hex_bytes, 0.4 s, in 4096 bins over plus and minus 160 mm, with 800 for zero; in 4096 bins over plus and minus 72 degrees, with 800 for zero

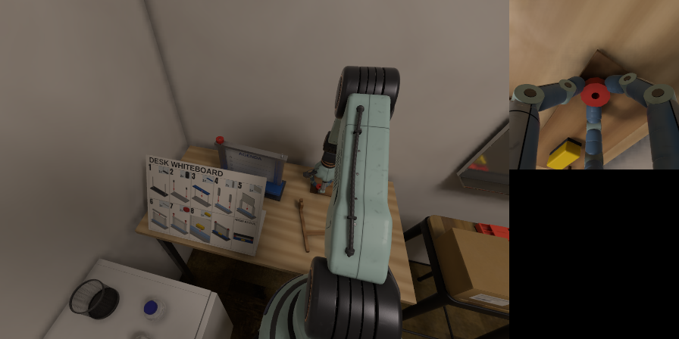R 281 778 585, 0 100 0, 18 0 98, 25, tips 0 -20 146, 19 11 146, -18 10 146. Base. Camera 805, 0 75 66, 100 0 0

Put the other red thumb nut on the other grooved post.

89B7E84C87FE7FF5ECED880080080080480080E800800800800800800
